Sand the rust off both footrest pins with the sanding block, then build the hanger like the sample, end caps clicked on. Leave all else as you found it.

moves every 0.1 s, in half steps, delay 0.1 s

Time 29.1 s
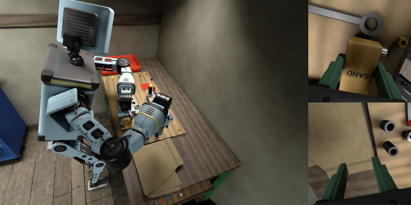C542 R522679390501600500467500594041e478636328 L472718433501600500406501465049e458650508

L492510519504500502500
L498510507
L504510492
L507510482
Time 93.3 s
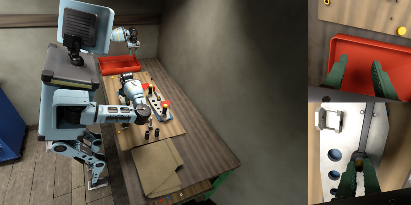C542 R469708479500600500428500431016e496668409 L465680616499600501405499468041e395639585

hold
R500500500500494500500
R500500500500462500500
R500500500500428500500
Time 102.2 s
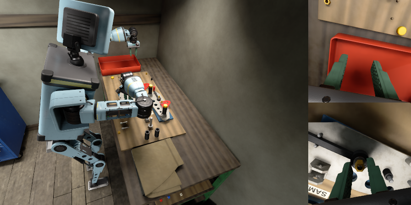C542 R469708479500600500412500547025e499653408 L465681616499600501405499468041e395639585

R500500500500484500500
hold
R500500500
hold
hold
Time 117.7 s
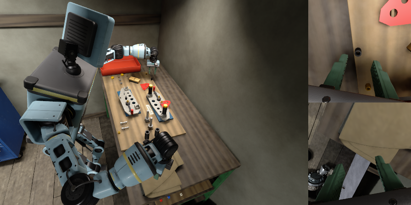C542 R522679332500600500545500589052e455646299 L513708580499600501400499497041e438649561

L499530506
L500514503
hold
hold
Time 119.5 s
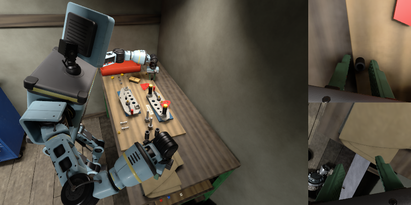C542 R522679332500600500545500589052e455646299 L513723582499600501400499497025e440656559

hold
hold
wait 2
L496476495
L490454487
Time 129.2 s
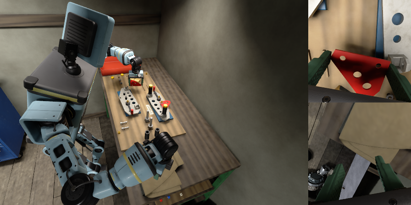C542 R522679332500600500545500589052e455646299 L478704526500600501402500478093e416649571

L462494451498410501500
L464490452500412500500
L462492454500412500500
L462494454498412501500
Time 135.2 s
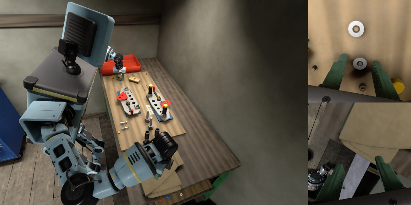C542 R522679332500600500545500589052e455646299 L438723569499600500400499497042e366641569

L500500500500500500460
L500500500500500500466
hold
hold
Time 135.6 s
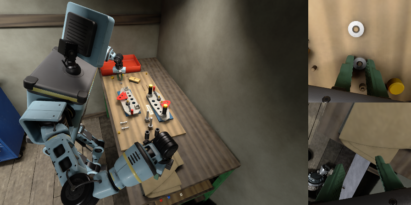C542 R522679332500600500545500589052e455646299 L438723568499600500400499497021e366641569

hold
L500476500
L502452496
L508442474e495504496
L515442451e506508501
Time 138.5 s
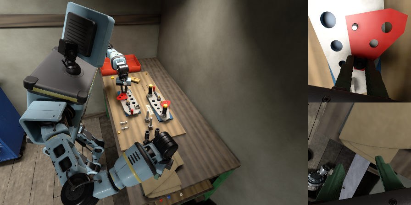C542 R522679332500600500545500589052e455646299 L457711507500600501400500497021e414651571

hold
hold
L500500500500500500511
hold
hold
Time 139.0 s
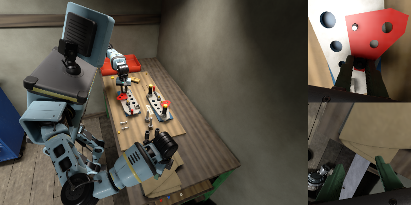C542 R522679332500600500545500589052e455646299 L457711507500600501400500497021e414651571

hold
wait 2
L502480506500500500506
L508462517
L521466544
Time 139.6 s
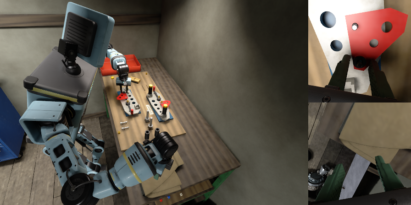C542 R522680332500600500545500589052e455646299 L457709508500600501400500497038e413651571

L532482571
L537496588
L539504594
L542506594
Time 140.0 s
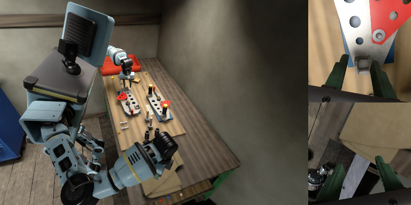C542 R522679332500600500545500589052e455646299 L462704519500600501400500497038e406648573

L542506591
L540506592
L540506592
L540506592
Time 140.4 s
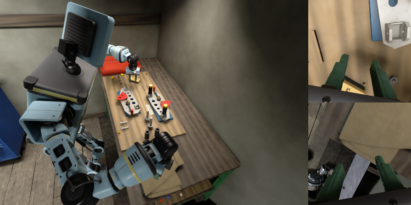C542 R522679332500600500545500589052e455646299 L471706540499600501400499497038e402648573

L540508592
L540508592
L542506591
L542506591e536500495
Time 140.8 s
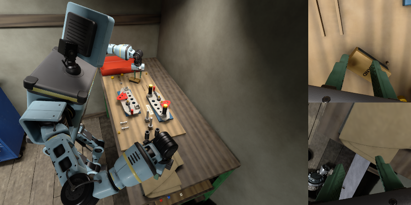C542 R522679332500600500545500589052e455646299 L480707561499600501400499497038e405649573

L542508594
L543504593502502499500
L541506590
L538508582
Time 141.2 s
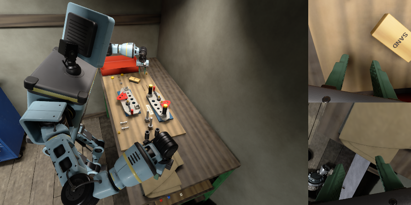C542 R522679332500600500545500589052e455646299 L489709582499600501400499497038e414649571

L537510575
L532514561
L523520543
L514520525
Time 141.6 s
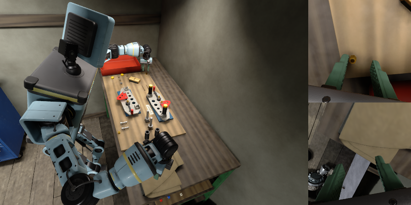C542 R522679332500600500545500589052e455646299 L496710600499600501400499498038e429651566

L507512512
hold
hold
L502502499500502500500
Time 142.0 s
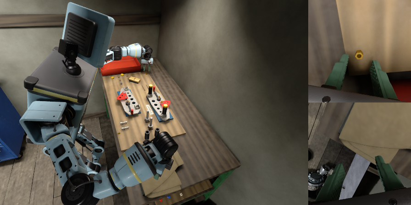C542 R522679332500600500545500589052e455646299 L499714605499600501400499498038e434653563

L501510502500510500500
L501520504500518500500
L500532503500522500500
L500538500500522500500
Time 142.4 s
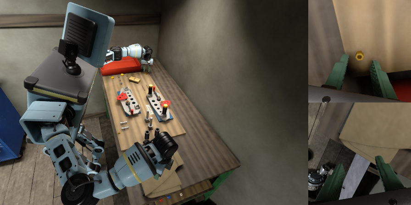C542 R522679332500600500545500589052e455646299 L499716605499600501400499505038e435654563

L500534500
L500524500500504500500
L500512500
hold
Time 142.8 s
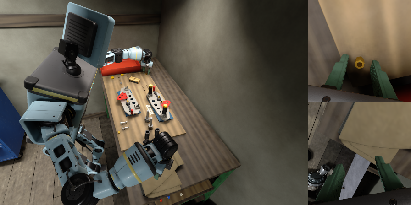C542 R522679332500600500545500589052e455646299 L499723605499600501401499516038e437657561

hold
L500500500500500500462
hold
hold
hold
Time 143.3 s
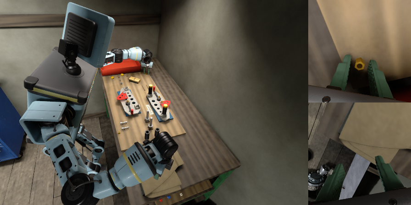C542 R522679332500600500545500589052e455646299 L499723605499600501401499516022e437657561

hold
hold
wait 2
L498476494500494500500
L495452486500486500500
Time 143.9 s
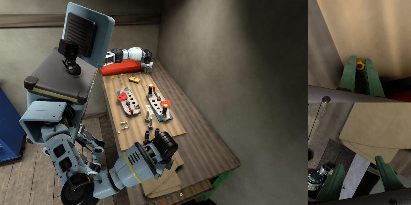C542 R522680332500600500545500589052e455646299 L499723605499600501401498515013e437657561

L485452471500468500500
L479464453500450500500
L476470445500440500500
L473478438497434500500
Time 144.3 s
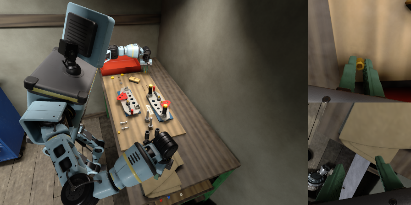C542 R522679332500600500545500589052e455646299 L495714597499600502401499486013e426653567

L468486429497428500500
L467490424498424501500
L466490423498424501500
L467492420498422501500
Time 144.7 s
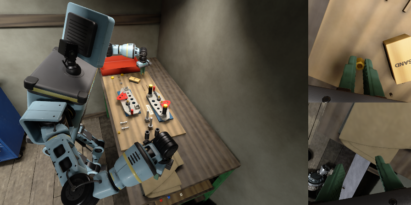C542 R522679332500600500545500589052e455646299 L489710582499600502423500436013e414651571

L467492420500420500500
L467492420500418500500
L464492420497418500500
L464492420497420500500
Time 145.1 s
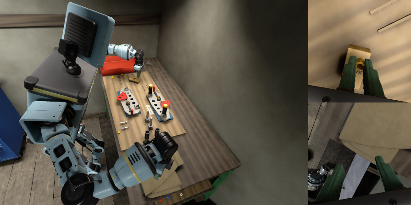C542 R522679332500600500545500589052e455646299 L481709564499600502473502404013e406649573

L465492418498418501500
L465492418498418501500
L467490420500420500500
L466490423500420500500
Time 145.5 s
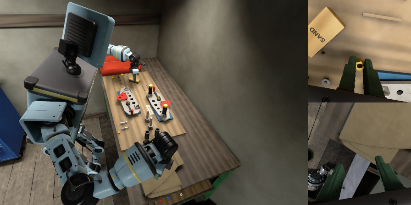C542 R522679332500600500545500589052e455646299 L474707548500600501527501404013e402648573

L466492423498420501500e510494500
L467492420498422501500
L468492421500422500500
L466494423498422501500
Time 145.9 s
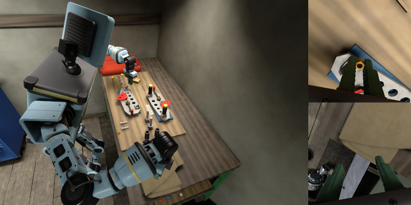C542 R522679332500600500545500589052e455646299 L466704528500600501581501441013e403648573

L467494424497424500500
L469496426500426500500
L475504441498438501500
L482512461498456501500
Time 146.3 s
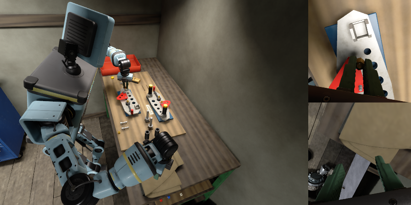C542 R522679332500600500545500589052e455646299 L460703513500600501599500488013e410649572

L489512478500474500500
L496506491500488500500
hold
hold
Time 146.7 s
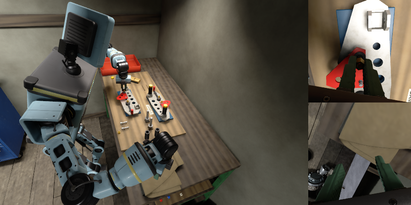C542 R522679332500600500545500589052e455646299 L457705507500600501599500510013e414651571

L500506500
L500512500
L500516500e500496500
L500514500
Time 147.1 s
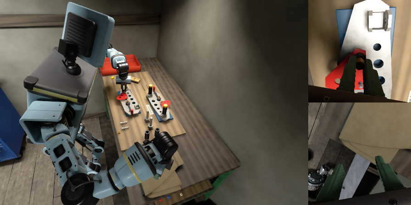C542 R522679332500600500545500589052e455646299 L457707507500600501599500511013e414651571

L500508500
hold
hold
hold
L500504500500538500500
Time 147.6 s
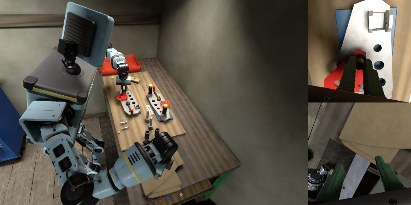C542 R522680332500600500545500589052e455646299 L457708508500600501599500511013e414650571

L500504500500576500500
L500504500500596500500
L500506500500610500500
L500506500500614500500
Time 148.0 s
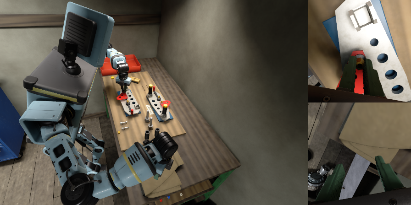C542 R522679332500600500545500589052e455646299 L457708508500600501593500464013e414651571

L500506500500616500500
L500506500500616500500e502496499
L500506500500616500500
L500506500500614500500
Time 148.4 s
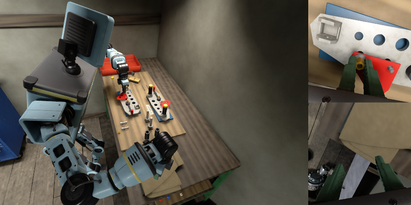C542 R522679332500600500545500589052e455646299 L457708508500600501533501406013e414650571

L500506500500614500500
L500506500500616500500
L500504500500616500500e503496498
L500504500500614500500
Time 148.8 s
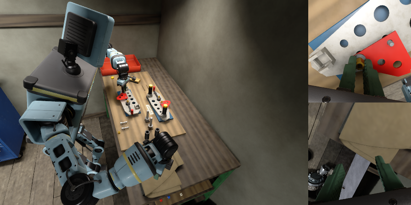C542 R522679332500600500545500589052e455646299 L457708508500600501449500414013e413651571

L500504500500616500500
L500504500500616500500
L500504500500616500500
L500504500500616500500
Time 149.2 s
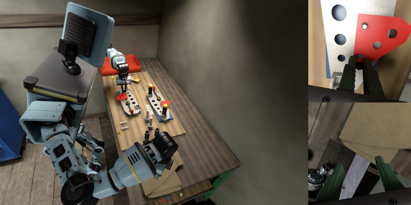C542 R522679332500600500545500589052e455646299 L457708508500600500401500484013e414650571

L500504500500616500500e503494498
L500504500500616500500
L500504500500614500500
L500504500500616500500
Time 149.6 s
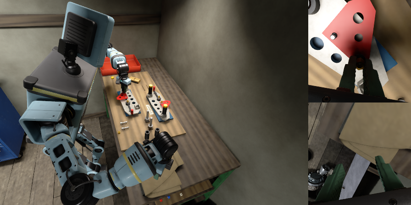C542 R522679332500600500545500589052e455646299 L457708508500600501424499565013e414650571

L500504500500616500500
L500504500500616500500
L500504500500616500500e502498499
L500504500500616500500
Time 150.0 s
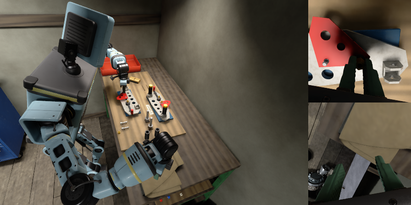C542 R522679332500600500545500589052e455646299 L457708508500600501490499600013e414650571

L500504500500608500500
L500504500500576500500
L500504500500542500512
L500504500500518500500
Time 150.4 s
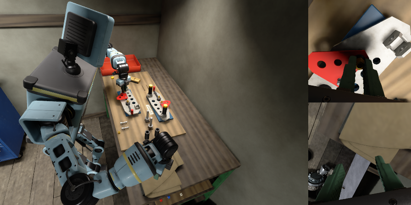C542 R522679332500600500545500589052e455646299 L457708508500600501569500573013e414650571

hold
hold
L500498500500494500500
L500498500500464500500
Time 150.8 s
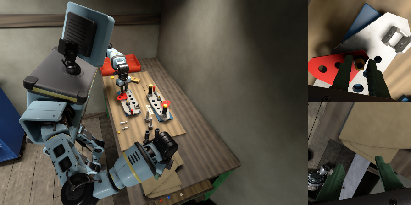C542 R522679332500600500545500589052e455646299 L457709508500600501574500567025e414650571

L500500500500430500500e502496499
L500500500500404500500
L502498499500392500500
L500500500500386500500
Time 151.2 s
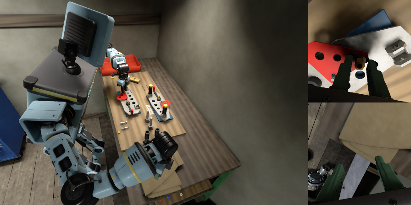C542 R522679332500600500545500589052e455646299 L457708507500600501535499594025e414650571

L500500500500386500500
L500500500500386500500e498494504
L500498500500386500500
L500498500500386500500
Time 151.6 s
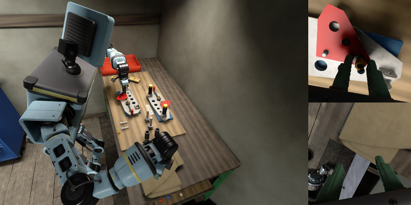C542 R522679332500600500545500589052e455646299 L457709507500600501451499587025e414650571

L500500500500386500500
L500502500500386500500
L500500500500386500500
L500500500500386500500
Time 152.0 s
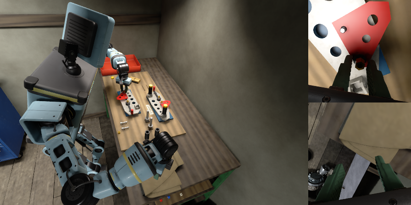C542 R522679332500600500545500589052e455646299 L457708507500600501402500518025e414650571

L500500500500384500500e498494501
L500500500500384500500
L500500500500386500500
L500500500500386500500
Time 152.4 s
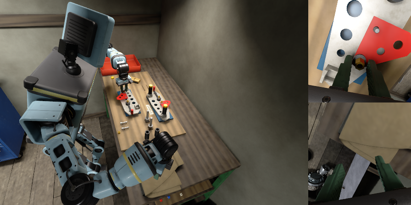C542 R522679332500600500545500589052e455646299 L457708508500600500417500445025e414650571

L500500500500386500500
L500500500500386500500
L500500500500386500500e500496500
L500500500500386500500
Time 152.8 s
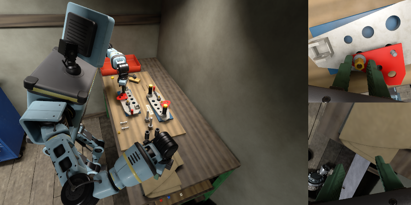C542 R522679332500600500545500589052e455646299 L457708507500600500500500400025e414651571

L500500500500386500500
L500500500500386500500
L500500500500392500500
L500500500500424500500
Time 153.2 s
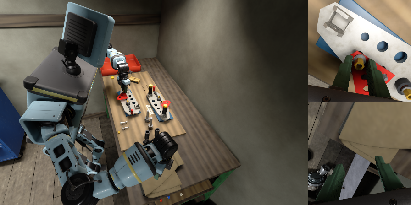C542 R522679332500600500545500589052e455646299 L457708507500600500577500436025e413651571

L500500500500460500475
L500500500501484502500
hold
L500500500500500500500
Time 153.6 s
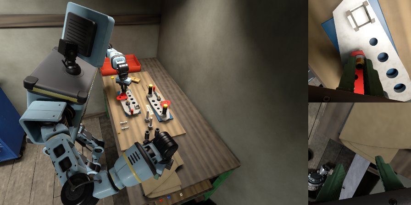C542 R522679332500600500545500589052e455646299 L457708508500600501595500469014e414651571

hold
hold
L500500500500536500500e502496499
L500502500500576500500
L500502500500598500500
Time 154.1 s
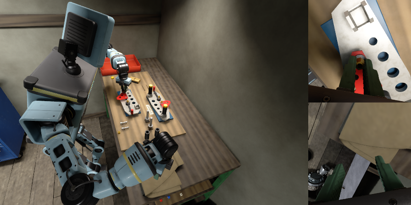C542 R522679332500600500545500589052e455646299 L457708508500600501591500459013e414651571

L500502500500608500500
L500502500500614500500e502496499
L500502500500614500500
L500504500500614500500
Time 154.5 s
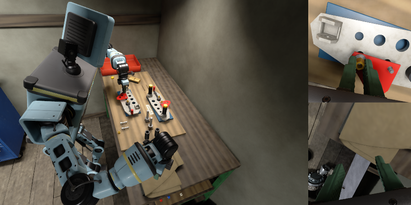C542 R522680332500600500545500589052e455646299 L457708508500600501534501406013e414651571

L500504500500614500500
L500504500500616500500
L500504500500614500500e502496499
L500504500500614500500
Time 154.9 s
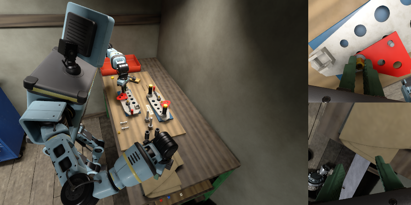C542 R522679332500600500545500589052e455646299 L457708508500600501460501408013e414651571

L500504500500614500500
L500504500500616500500
L500504500500614500500
L500504500500614500500e503494498
